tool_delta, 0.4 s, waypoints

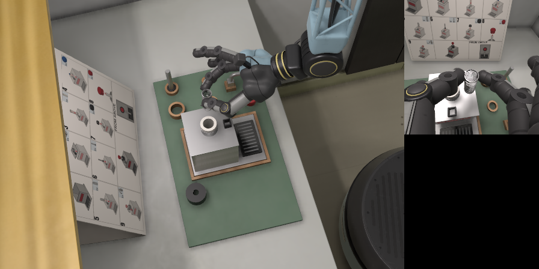R -56 1072 594, -85 53 -2, -5 -3 100, 18, tips 0 -22 176, 30 96 176, 0 19 178, -30 96 176. Camera 1307, -6 91 41, 100 7 0

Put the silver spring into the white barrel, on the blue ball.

R513458495490500505485t500511496i500499500m500484494r500498501
